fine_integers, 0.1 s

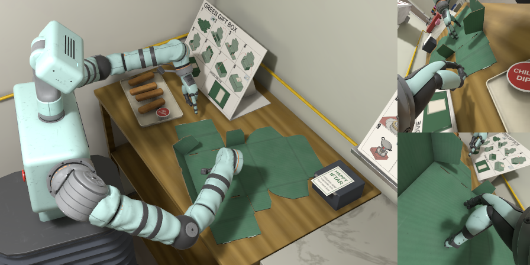R 523 12 13, 2 3 -100, 39 92 3, 81, tips 13 -11 102, 18 89 104, 3 90 105. L 509 358 55, -2 8 -100, -33 94 8, 0, tips 27 -66 79, 24 -92 102, 4 -34 54. Base. Camera 66 -1131 1372, 22 69 -69, 95 -32 -2
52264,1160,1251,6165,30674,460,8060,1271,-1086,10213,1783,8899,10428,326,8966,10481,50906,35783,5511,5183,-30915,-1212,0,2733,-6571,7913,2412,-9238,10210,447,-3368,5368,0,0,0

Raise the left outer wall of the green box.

52124,1078,-288,6094,30819,168,7220,1125,-573,10300,1784,8895,10429,473,8386,10714,50002,37237,2944,5106,-30557,-2384,0,2730,-6584,7895,2423,-9199,10249,449,-3370,5358,-3,1,2
